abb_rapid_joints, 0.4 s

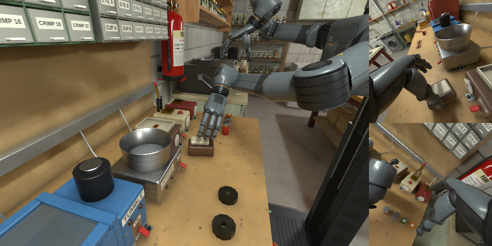R joints 81 52 -49 112 -116 99 -110, 488 -16 337, 0 0 -100, 100 0 0, 96, tips 17 -13 122, 29 106 124, 6 107 125, -18 107 121. L joints 51 56 -68 109 43 -115 168, 559 275 110, 28 11 -95, 22 -97 -4, 92, tips 17 7 124, 29 -101 125, 6 -101 125, -17 -100 121. Torso joints 765. Camera 443 871 420, 27 -86 -43, -95 -31 1
T_ROB_R: MoveAbsJ [81.1,51.7,-49.0,112.5,-115.5,99.0,-109.8], vmax, fine, tool0;
T_ROB_R: g_MoveTo 96.0;
T_ROB_R: Set_thumb [16.8,-12.7,121.9];
T_ROB_R: Set_index [29.1,105.9,123.5];
T_ROB_R: Set_middle [5.6,107.0,124.6];
T_ROB_R: Set_ring [-18.0,106.8,121.1];
T_ROB_L: MoveAbsJ [51.4,55.7,-67.6,109.4,43.4,-115.5,167.7], vmax, fine, tool0;
T_ROB_L: g_MoveTo 91.7;
T_ROB_L: Set_thumb [16.9,7.3,123.6];
T_ROB_L: Set_index [28.5,-100.9,124.8];
T_ROB_L: Set_middle [5.6,-100.8,124.9];
T_ROB_L: Set_ring [-17.4,-100.5,121.4];
Set_torso [765.2];

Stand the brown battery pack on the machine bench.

T_ROB_R: MoveAbsJ [81.1,51.7,-49.0,112.5,-115.5,98.9,-109.8], vmax, fine, tool0;
T_ROB_L: MoveAbsJ [52.7,53.6,-68.7,106.2,44.5,-115.5,169.2], vmax, fine, tool0;
T_ROB_L: g_MoveTo 92.2;
T_ROB_L: Set_thumb [17.2,7.7,123.9];
T_ROB_L: Set_index [28.4,-101.0,124.7];
T_ROB_L: Set_middle [5.6,-100.5,124.7];
T_ROB_L: Set_ring [-17.0,-99.8,121.2];
